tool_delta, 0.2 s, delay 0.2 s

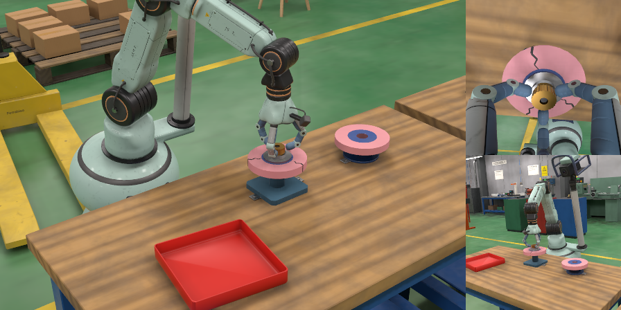R 95 823 1526, 0 100 1, -98 0 -20, 40, tips 0 -28 132, 24 15 133, -24 14 132. Base. Camera 1786, -1 48 88, 100 2 0

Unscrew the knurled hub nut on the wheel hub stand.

R500500500501500542499t500500500i500500500m500499500 B500500500
